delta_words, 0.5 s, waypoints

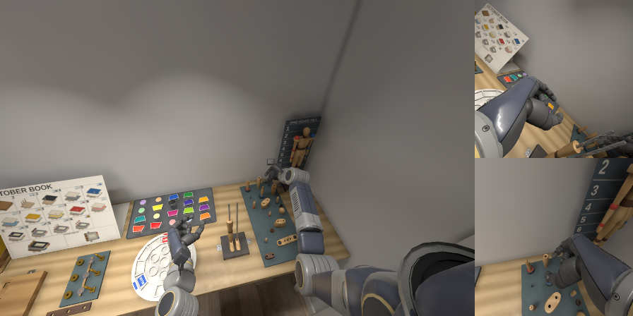R 135 674 576, -50 85 16, 33 1 94, 19, tips 15 23 124, 15 71 125, 6 44 74, -10 40 66, -21 39 60. L -134 556 293, 44 34 83, 88 0 -47, 17, tips 15 -24 124, 15 -69 126, 6 -43 75, -10 -40 66, -22 -39 60. Base. Camera 1633, 0 69 73, 100 0 0

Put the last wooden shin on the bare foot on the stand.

R right 3 down 41 away 42 cw 8 tipright 2 close 1t500500500i500500500m500500500l500500500 L open 1t500500500i500500500m500500500r500500500l500500500 B500500500
